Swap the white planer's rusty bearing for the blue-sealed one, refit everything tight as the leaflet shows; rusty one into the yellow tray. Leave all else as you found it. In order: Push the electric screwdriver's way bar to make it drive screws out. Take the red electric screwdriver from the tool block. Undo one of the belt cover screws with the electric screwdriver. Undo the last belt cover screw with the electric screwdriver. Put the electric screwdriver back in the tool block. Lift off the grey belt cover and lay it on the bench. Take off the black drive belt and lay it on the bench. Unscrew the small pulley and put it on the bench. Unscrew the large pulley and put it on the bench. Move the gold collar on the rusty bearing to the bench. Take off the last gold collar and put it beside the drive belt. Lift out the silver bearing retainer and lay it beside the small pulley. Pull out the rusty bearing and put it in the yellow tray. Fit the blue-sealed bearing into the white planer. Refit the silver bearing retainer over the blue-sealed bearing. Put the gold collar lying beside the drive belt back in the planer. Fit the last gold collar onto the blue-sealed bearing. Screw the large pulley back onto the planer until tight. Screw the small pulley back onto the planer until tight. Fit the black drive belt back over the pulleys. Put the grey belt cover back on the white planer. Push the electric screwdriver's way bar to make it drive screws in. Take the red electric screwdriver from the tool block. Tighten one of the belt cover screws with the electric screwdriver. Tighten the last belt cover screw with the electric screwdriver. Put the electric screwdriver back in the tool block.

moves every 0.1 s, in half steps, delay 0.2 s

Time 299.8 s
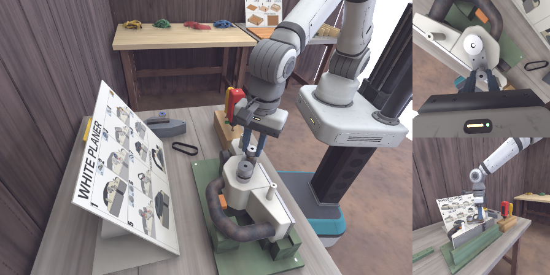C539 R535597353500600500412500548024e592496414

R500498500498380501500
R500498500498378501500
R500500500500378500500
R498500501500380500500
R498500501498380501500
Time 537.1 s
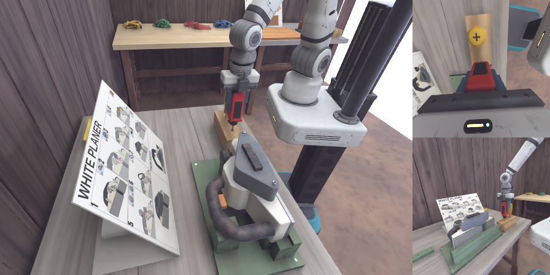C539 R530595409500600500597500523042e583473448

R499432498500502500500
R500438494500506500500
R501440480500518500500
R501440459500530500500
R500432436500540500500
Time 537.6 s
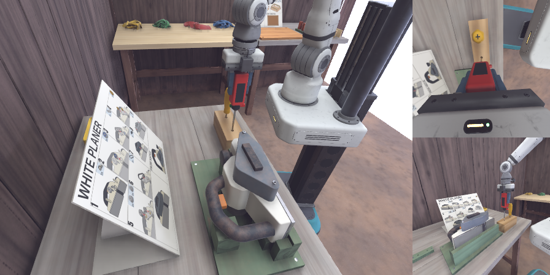C539 R530581407500600500598500518042e592471454

R501426422499546498500
R503424418499548498500
R504430422499546498500
R503438431500542500500
R503444436500538500500
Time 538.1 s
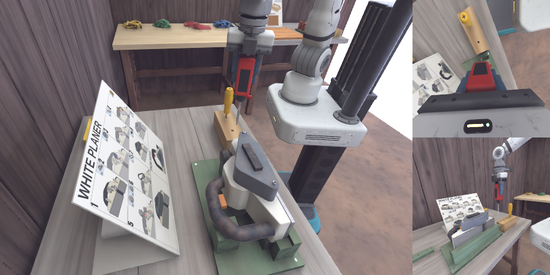C539 R530564389500600500598500480042e592471451

R500442431500542500500
R502440424499546498500
R502448426499546498500
R502464442500540500500
R501488467500526500500
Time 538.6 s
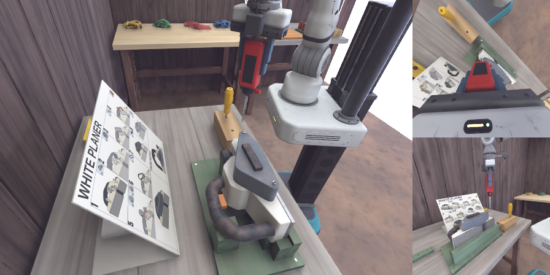C539 R531550372500600500584500445042e587473443

R500506484500512500500
hold
hold
R501498502498500501500
hold
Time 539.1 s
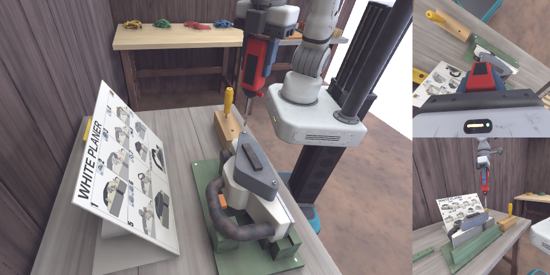C539 R531550367500600500577500436042e586474440

hold
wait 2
R503510503
R504520505
R504524505
R503520503
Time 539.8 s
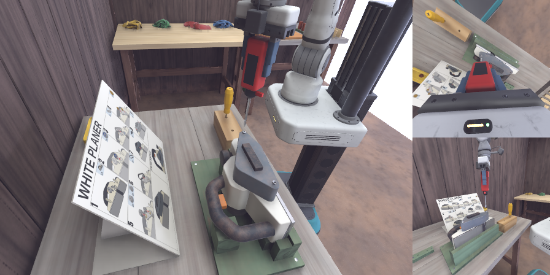C539 R531551367500600500577500436042e586474440

R501518502
R500516500
R500516500
R499522498
hold
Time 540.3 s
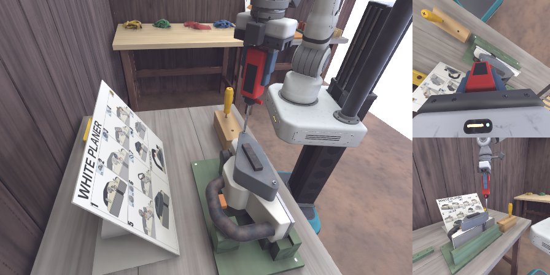C539 R531555368500600500577500436042e586474440

R497522500
hold
hold
R499522498
R499522498
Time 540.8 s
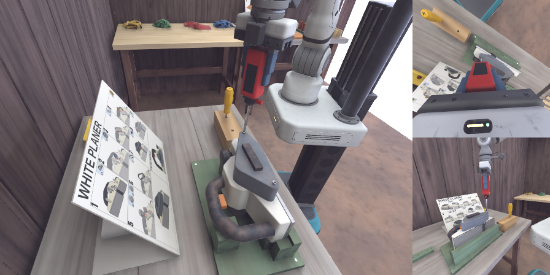C539 R531555368500600499577500436042e586474440

hold
hold
hold
hold
hold
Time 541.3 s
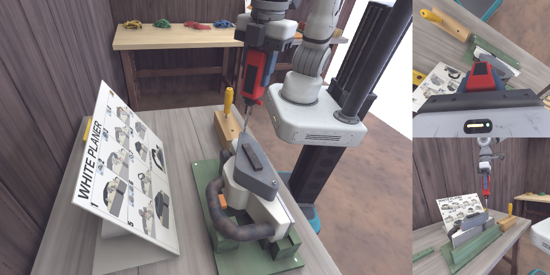C539 R532556368499600499577500436041e586474440

hold
hold
hold
hold
hold
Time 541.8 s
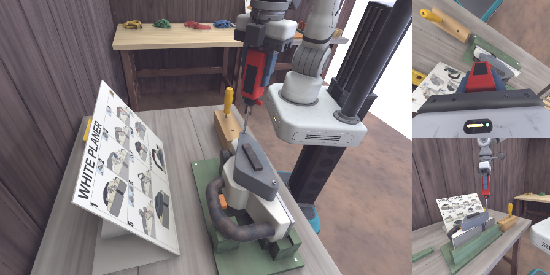C539 R531556368500600499577500436042e586474440

hold
hold
hold
hold
hold
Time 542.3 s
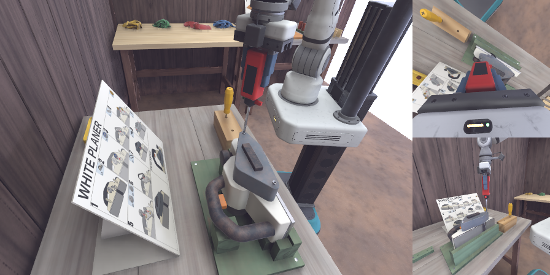C539 R531556368500600499577500436042e586474440

hold
hold
hold
hold
hold
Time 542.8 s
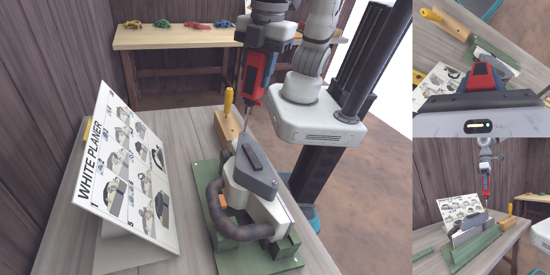C539 R532556368499600500578500437042e586474440

R497516500500506497500
hold
R497514500
R498510501502502499500
R498504501502498499500
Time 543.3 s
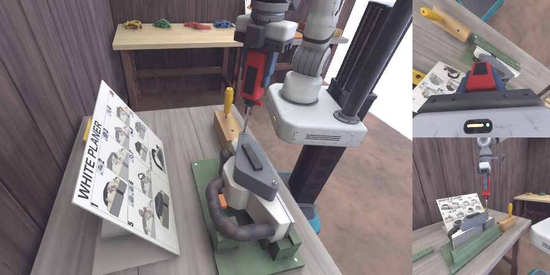C539 R531556368499600500578500437042e586474440

R498500501
R500496500500496500500
R500492500500496500500
R500488500
hold
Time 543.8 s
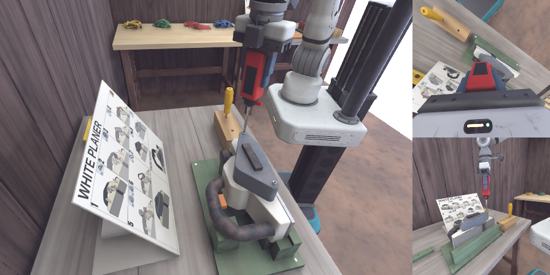C539 R531556368500600500579500439042e586474440

R501494502
hold
hold
R502486493
R506476479
R513470454
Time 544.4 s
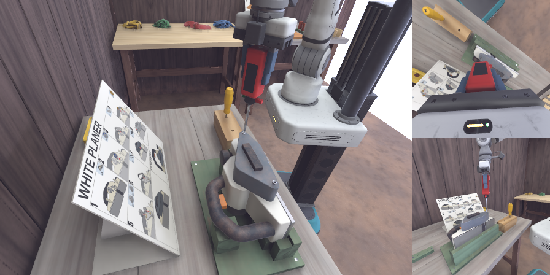C539 R531554368500600500579500439042e586474440

R519474430500502500500
R525478410500504500500
R526482403
R523484411500502500500
R521488423500502500500
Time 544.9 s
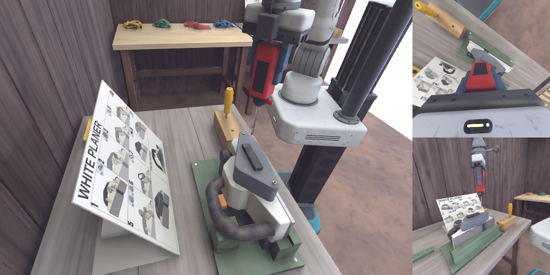C539 R536549353500600500578500438042e583477430

R521490423
R522492419499504498500
R521500423
R515508439
R509512465498500501500
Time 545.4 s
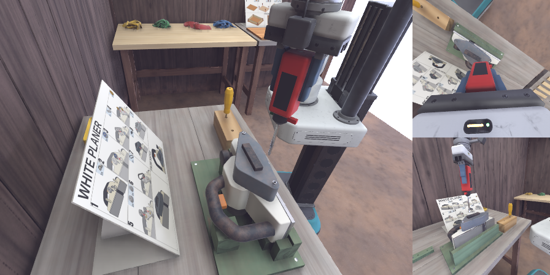C539 R541546332500600500577500436042e580484415

R504514486
R502510499
hold
hold
hold
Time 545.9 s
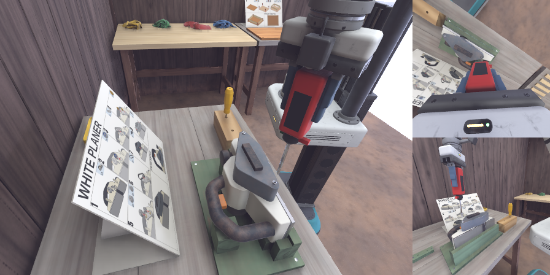C539 R543550325500600500577500436042e580486411

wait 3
R500512500
R499526498
R499532498
R500526500
R501522502
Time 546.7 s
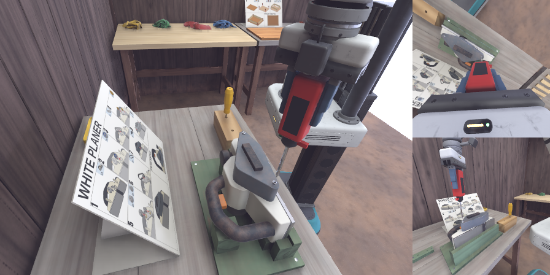C539 R543553325500600500577500436042e579487411

R501518502
R500520500
R499520498
hold
hold
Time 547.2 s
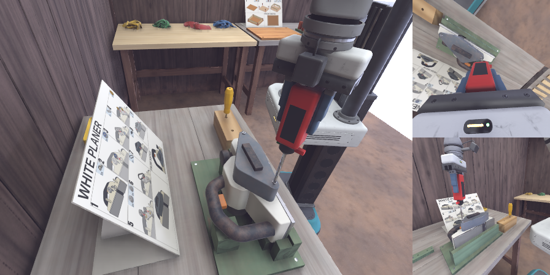C539 R543555325499600499577500436042e580486411

hold
hold
hold
R499520498
hold
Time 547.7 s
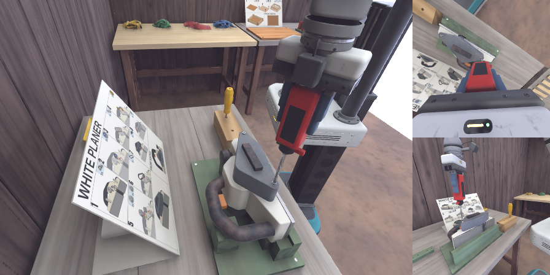C539 R543556325499600499577500436042e580487411

R499520498
hold
hold
hold
hold
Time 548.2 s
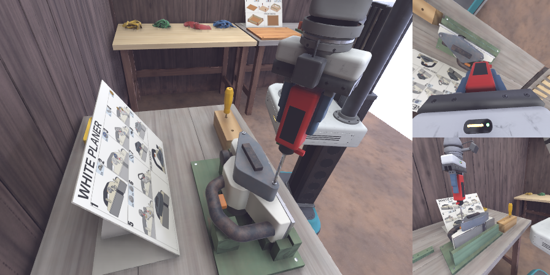C539 R543556325500600499577500436042e580487411

hold
hold
hold
hold
hold
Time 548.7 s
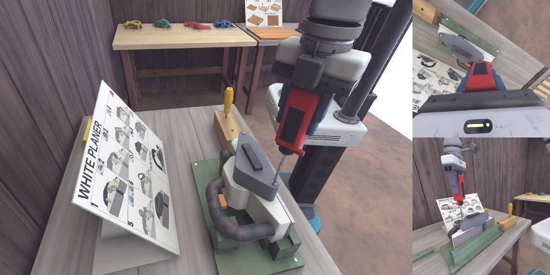C539 R543556325500600499577500436042e579487411

hold
R500516500502502499500
hold
hold
hold
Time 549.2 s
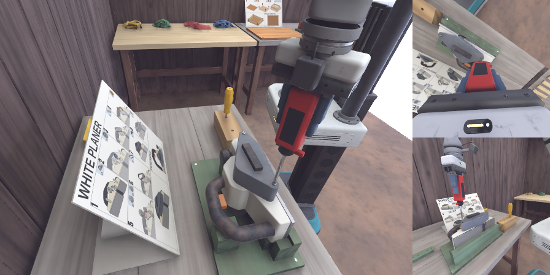C539 R543556325500600499577500436042e580487411

hold
hold
hold
hold
hold
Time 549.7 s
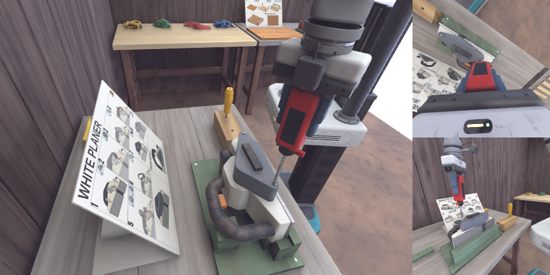C539 R543556325499600499578501437042e580487411

hold
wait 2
R499510498502502499500
R500504500502498499500
R500500500502496499500
R500496500502496499500
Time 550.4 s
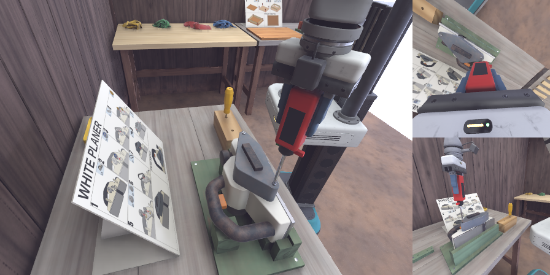C539 R543556325500600499578500437042e580487411

R500492500502496499500
R501488502
R501488502500498500500
hold
hold
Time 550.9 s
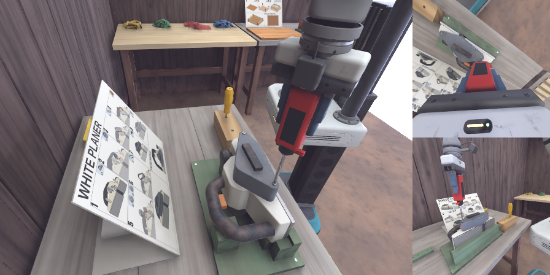C539 R543555325500600500580500439042e579487410

hold
hold
R499478508500496500500
R497462521500490500500
R492454552500480500500
R489464581500474500500
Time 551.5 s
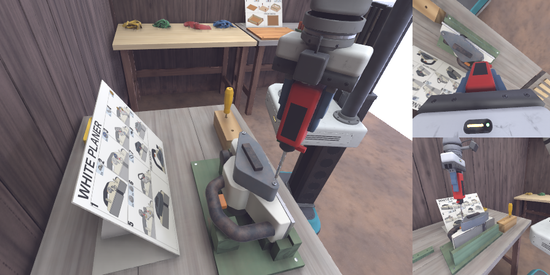C539 R542552327500600500582500442042e580486412

R485474598500472500500
R485484601500472500500
R487492588500476500500
R489498579500480500500
R487504583500480500500
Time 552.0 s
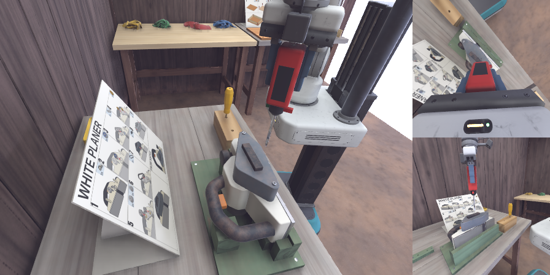C539 R539546348500600500592500462042e584477430

R487512594501478502500
R485522604501474502500
R484528607500472500500
R485536604500472500500
R485538601500474500500
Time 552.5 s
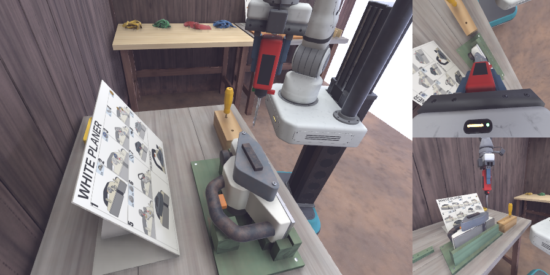C539 R535552374500600499599499484042e590472445

R487540591501476502500
R488538580501478502500
R489538573503480500500
R490538570502480499500
R488548571500478500500
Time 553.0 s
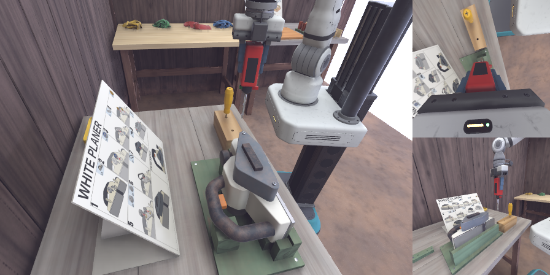C539 R532561394500600500600500502042e595471455

R488560571500476500500
R492564558501478502500
R495556534501482502500
R498540513
R498526504500496500500
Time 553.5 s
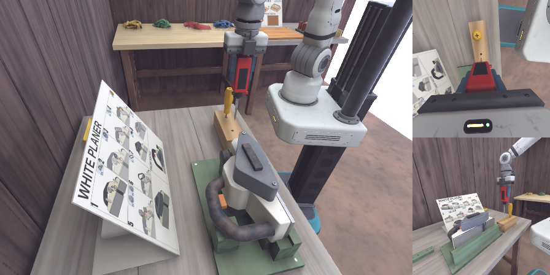C539 R529575409500600500598500521042e595471456

R500512500
hold
hold
hold
hold
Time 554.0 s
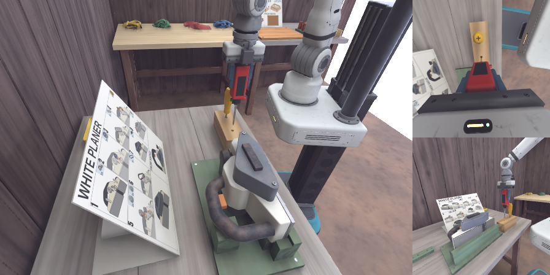C539 R529579409500600500597500523042e594471455

R500514500
R500530500
R500538500
R500536500
R503544500
R502552499
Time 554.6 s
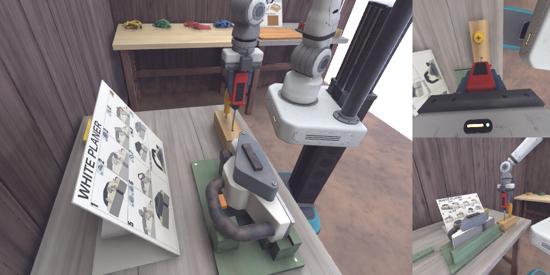C539 R529586409500600500597500522042e590471453

R500556500
R500552500
R500540500
R500524500
R500510500
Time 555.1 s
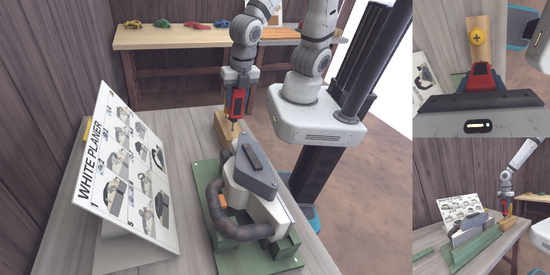C539 R529599409500600500597500522042e582473447

hold
hold
hold
R498498501500500500522
hold
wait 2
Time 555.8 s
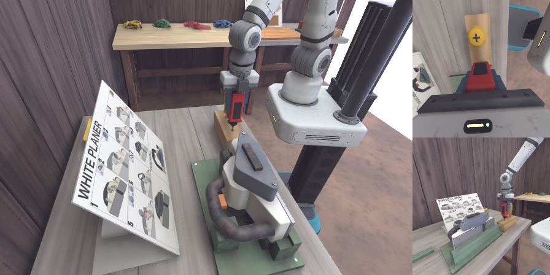C539 R529600409501600500597499523042e581474446

hold
hold
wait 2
R502478499
R503452500
R501426502
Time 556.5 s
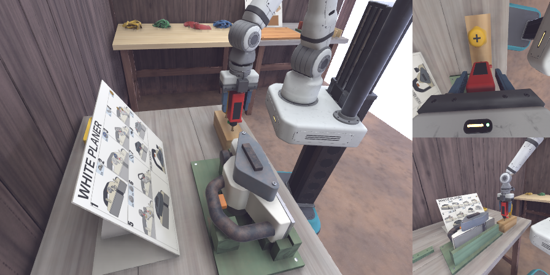C539 R529600409501600500597500523064e582473447

R501416502
R500408500
R500406500
R500412500
R500426500
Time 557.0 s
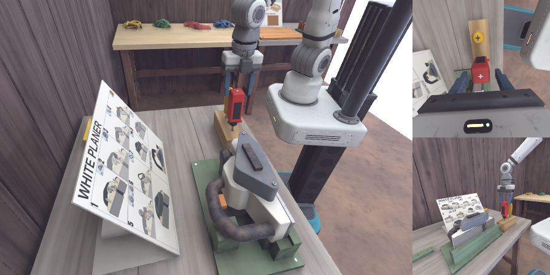C539 R529581409500600500597500522064e594471455

R500448500
R500466500
R500484500
hold
hold
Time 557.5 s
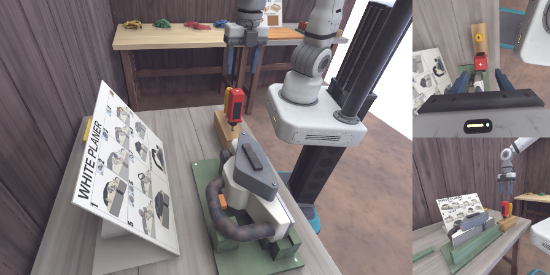C539 R529566409500600500597500522064e599470459

hold
hold
hold
hold
hold
